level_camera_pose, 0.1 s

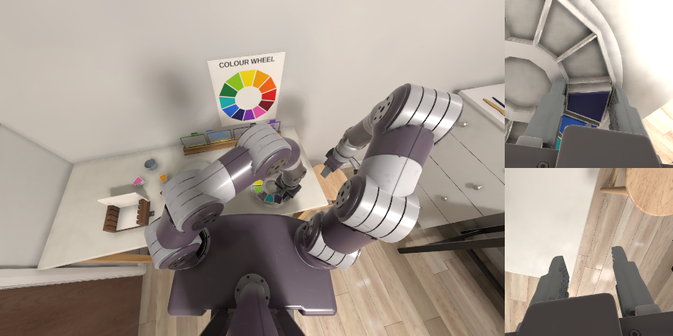R 335 651 355, 0 100 0, 80 0 60, 46. L 144 729 280, 0 100 0, 72 0 -70, 46. Base. Head 0 60. Camera 1560, 0 87 50, 100 0 0
R584663339500600500580500560046 L536682320500600500572500430046 B500500500 E500500

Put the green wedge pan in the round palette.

R582663340500600500581501559060 L536681320
